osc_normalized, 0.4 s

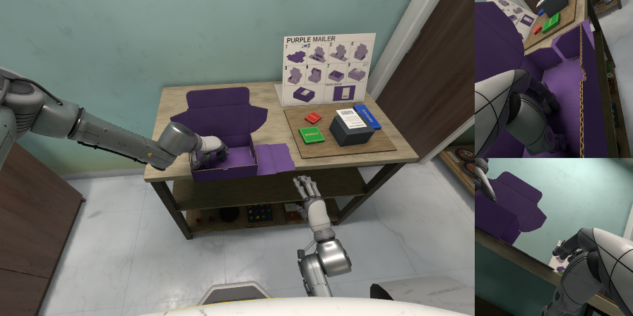R 456 -255 802, 85 16 -50, 50 2 86, 104, tips 9 -10 133, 25 109 136, 6 112 135, -12 113 131. L 602 34 839, 6 2 -100, -53 85 -1, 44, tips 14 -21 135, 25 -80 135, 7 -80 135, -11 -80 131. Base. Head -5 52. Camera 122 -7 1478, 61 -6 -79, -9 -100 0

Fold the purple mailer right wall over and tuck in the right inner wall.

[0.126, 0.043, -0.290, -0.005, -0.218, -0.010, -1.00, 0.000, 0.000, 0.000, 0.000, 0.000, 0.000, 0.000, 0.000, 0.000, 0.000, 0.000, 0.000, 0.000, 0.000, 0.000, 0.000, 0.000, 0.000, 0.45, 0.000, -0.006, 0.001, 0.000, 0.000, 0.000, 0.000, 0.000, 0.000, 0.000, 0.000, 0.000, 0.000, 0.000, 0.000, 0.000, 0.000]
